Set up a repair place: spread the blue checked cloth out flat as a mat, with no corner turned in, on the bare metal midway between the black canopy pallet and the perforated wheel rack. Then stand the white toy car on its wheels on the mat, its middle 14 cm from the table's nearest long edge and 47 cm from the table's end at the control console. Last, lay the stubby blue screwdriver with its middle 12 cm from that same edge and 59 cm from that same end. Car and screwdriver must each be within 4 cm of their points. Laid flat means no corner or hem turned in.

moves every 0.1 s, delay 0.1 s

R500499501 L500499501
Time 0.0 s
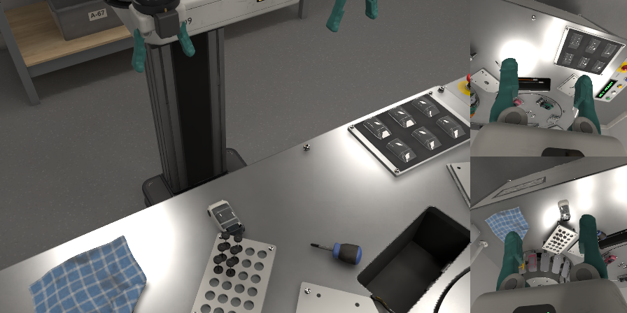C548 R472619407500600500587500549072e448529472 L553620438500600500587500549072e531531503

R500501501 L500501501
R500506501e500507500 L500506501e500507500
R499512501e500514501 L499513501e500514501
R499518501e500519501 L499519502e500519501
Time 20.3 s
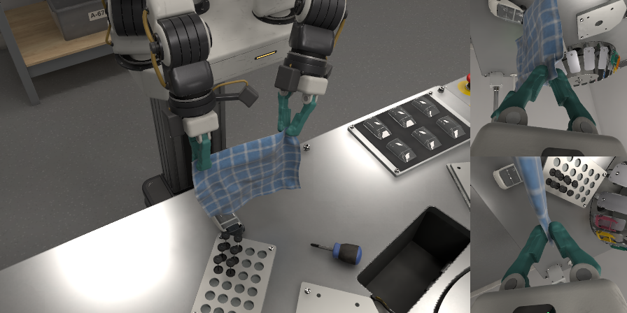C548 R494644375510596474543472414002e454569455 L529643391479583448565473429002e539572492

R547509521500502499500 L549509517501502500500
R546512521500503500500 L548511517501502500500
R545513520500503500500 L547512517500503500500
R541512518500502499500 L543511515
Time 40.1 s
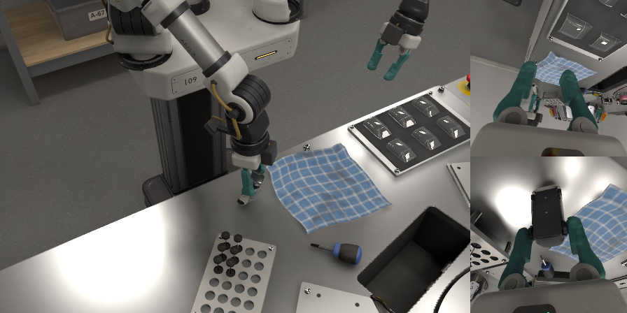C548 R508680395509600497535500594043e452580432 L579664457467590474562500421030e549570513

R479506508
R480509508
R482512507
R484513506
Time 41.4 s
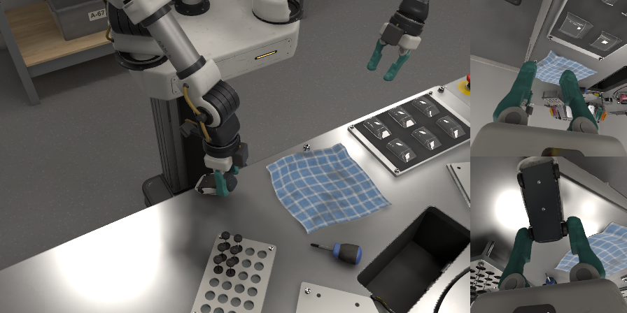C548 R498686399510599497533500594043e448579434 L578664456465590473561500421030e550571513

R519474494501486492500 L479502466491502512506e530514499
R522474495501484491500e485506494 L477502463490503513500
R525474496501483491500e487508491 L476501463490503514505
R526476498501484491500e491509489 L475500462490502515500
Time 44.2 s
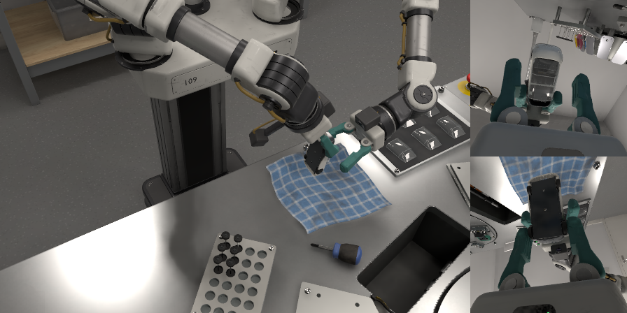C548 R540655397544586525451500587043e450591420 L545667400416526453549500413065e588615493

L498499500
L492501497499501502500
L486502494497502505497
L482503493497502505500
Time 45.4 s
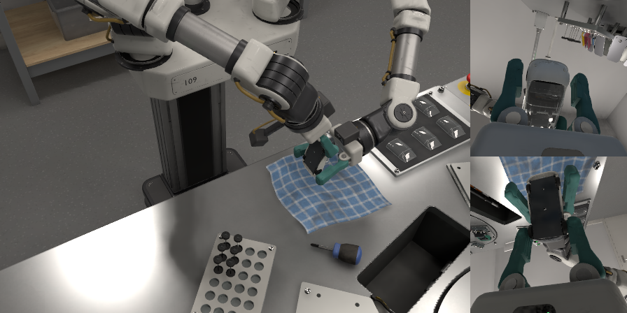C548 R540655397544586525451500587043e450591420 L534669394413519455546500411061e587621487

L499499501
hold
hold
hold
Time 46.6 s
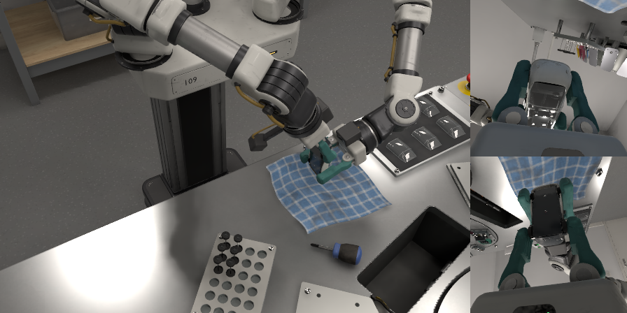C548 R539661397542588522451501587043e451592420 L538675397417536457546500411043e585615486

R496521500500500503500 L514515507508500484500
R496522500500500503500 L514514507508499483500
R498523501499500503500 L514513507508499483500
R498524502499500504500 L513512507508500483500
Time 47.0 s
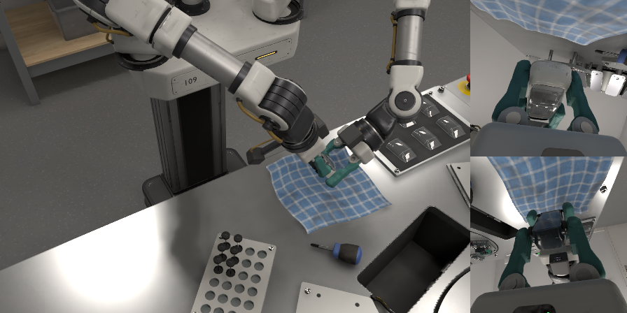C548 R539669396539590521451501587043e452594418 L543680399427557462546500411043e581608485

R499525502499500504500 L512511507508500483500
R500525502499500503500 L512509506508500483500
R501525502499500503500 L510508505507500484500
R501524503 L508509503506500487500
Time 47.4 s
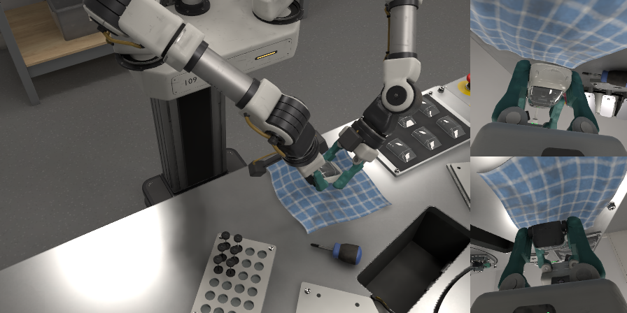C548 R539682397534592519451500587043e458598416 L549686402445579472546500411043e571598480

R501523503499499502500 L507510503505500489500
R501522503 L505512502503500492500
R499519502 L503513501501500496497
R498515501 L501512500500499498500
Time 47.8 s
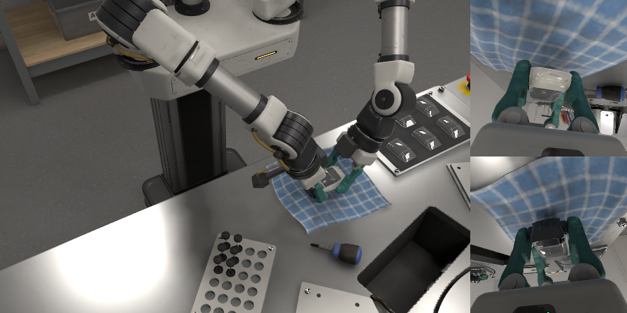C548 R541691398533593518451500587043e461602414 L550692403455586477545500411043e568598476

R497511502500500501500 L501510500500499499500
R497507502500500501500 L501506500
R498504502 L501503500
R498502501
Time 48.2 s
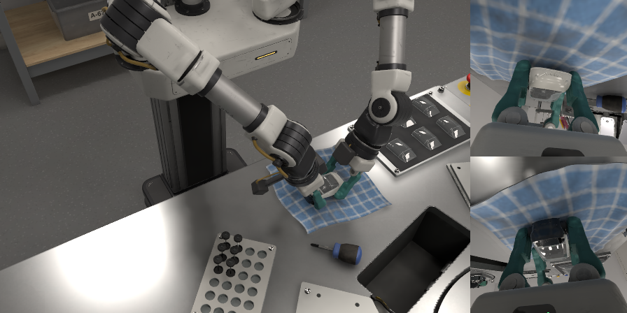C548 R540695398533593518452500587043e462604413 L550695403456587477546500411043e568600475

L501499500
hold
hold
L499499501500500500500
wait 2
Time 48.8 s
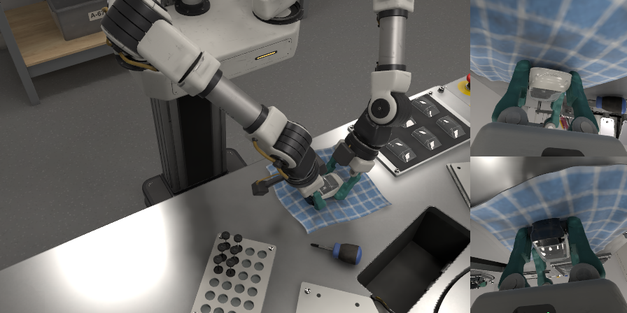C548 R540696398532593518451500587043e462604413 L550696403456587478546500411043e568600475

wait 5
L499499501500500500516
hold
hold
hold
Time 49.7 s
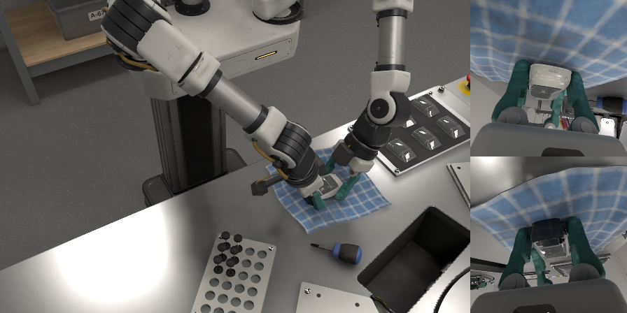C548 R540696398532593518451500587043e462604413 L550695403456587478546500411059e568600475

hold
hold
R499499501500500500516
hold
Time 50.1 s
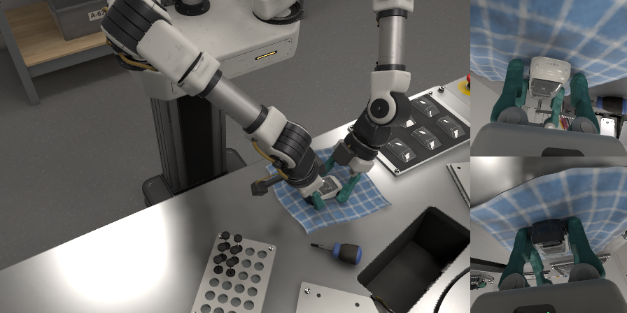C548 R540696398532593518451500587043e462604413 L550695403456587478546500411059e568600475

hold
hold
hold
hold
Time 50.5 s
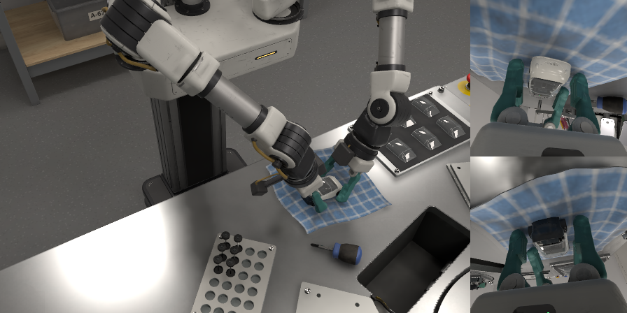C548 R540696398532593518451500587059e462604413 L550695403456587478546500411059e568600475

R499497501 L501498501
R498488500 L503493502
R497477499500501500500 L505487503499500500500
R498470496500505500500 L507479504
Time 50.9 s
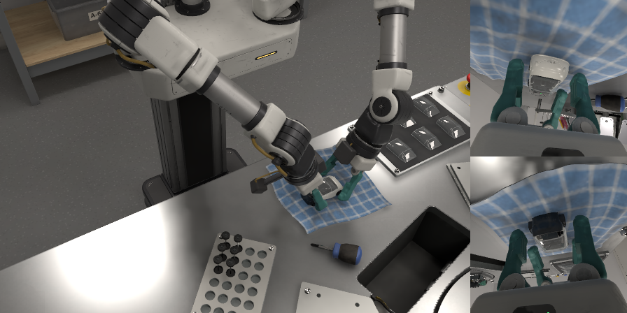C548 R539691397532593518452500587059e461601414 L551693403456587477546500411059e568598476

R499468494500510501500 L509474507
R501473491500513502500 L511473512500499500500
R504481488500516502500 L512475517500498500500
R507488482500517502500 L513479522500496500500
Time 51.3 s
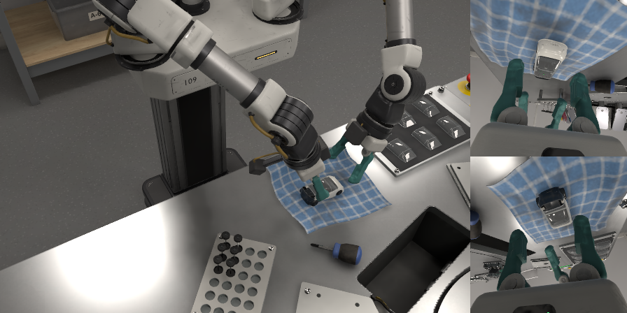C548 R540680393533594512469499595059e460595419 L556682408457587476547499412059e567591483

R508492477499517503500 L513483527501495500500
R509496473499517503500 L513485530501495500500
R509498472499517502500 L513486531501496500500
R509499472499517502500 L513487530501496499500
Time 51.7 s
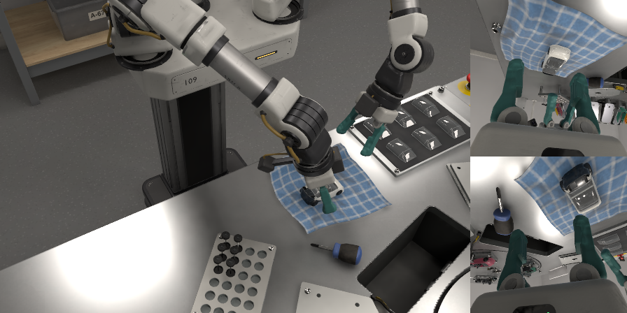C548 R544678382531595503494498600059e467597419 L562675420459587473554500416059e565582494

R508499473499518502503 L512486530501495499500
R508502474499518502503 L512486530501495500500
R508505476499516502503 L512487529501495500500
R508511478499513502503 L511488527501496500500
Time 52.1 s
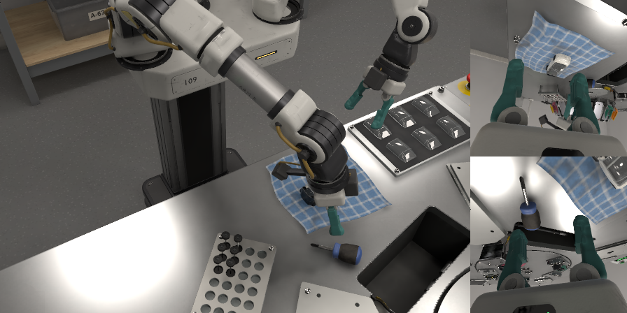C548 R548678370528596496520499598062e475603418 L568670433462588471560500420059e559576503

R507516480499509501500 L509489523500497500500
R505518485499505500500 L507492517500497500500
R502517491 L504495511
R500511497
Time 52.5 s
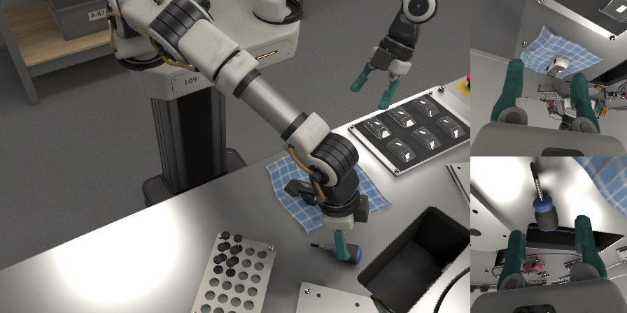C548 R551686364526596493528499596062e480612416 L571666440464588469564499423059e554573508

L499499502
hold
hold
R499499500
hold
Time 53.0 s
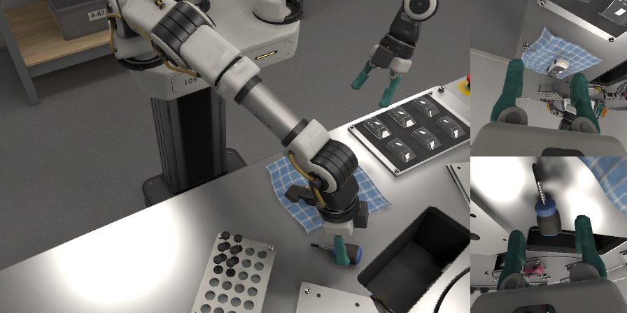C548 R551687363526596492528500596062e480612416 L571666440463588470563500423059e554573508

hold
R500500501500500500491
R502507500500501500500
R503516499500502500490
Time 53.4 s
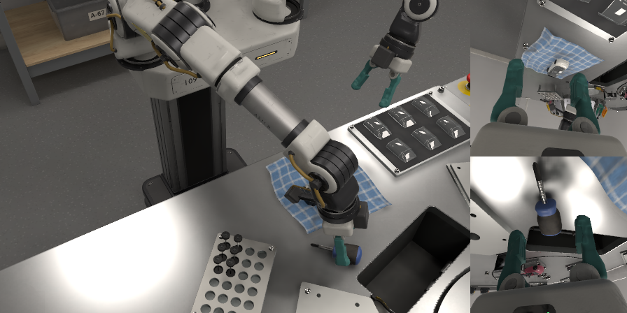C548 R551687363526596492528500596062e481614416 L571666440463588470563500423059e554573508

R504519499
R504516499499501500500
R502509500
hold
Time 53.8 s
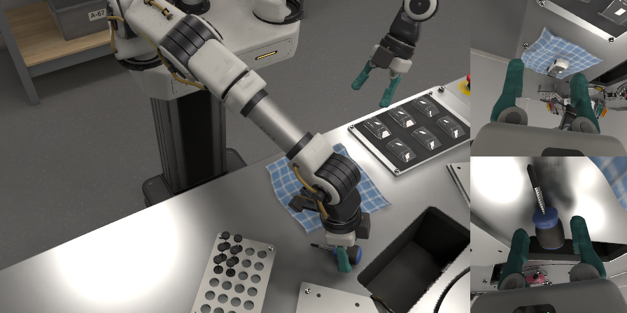C548 R553695362526596492530500595052e484619416 L571666440463588470563500423059e554573508

hold
R498499501500500500477
hold
R499499501
hold
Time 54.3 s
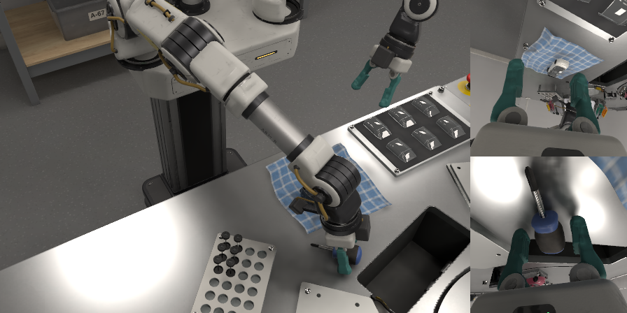C548 R553695363526596492530500595052e484619416 L571666440463588470563500423059e554573508

hold
hold
hold
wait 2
R499498501500500499490
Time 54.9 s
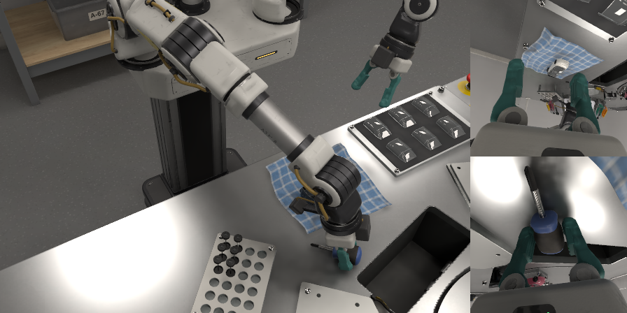C548 R553695363526596492530500595034e484619416 L571666440463588470563500423059e554573508

hold
R499499501500500500500
hold
hold
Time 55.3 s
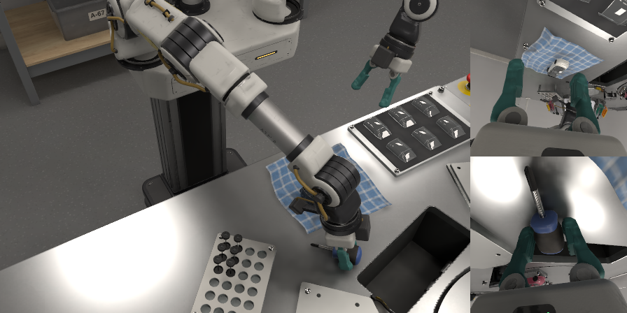C548 R553695363526596492530500595033e484619416 L571666440463588470563500423059e554573508

R499497501
R499492500
R499485500
R499478501
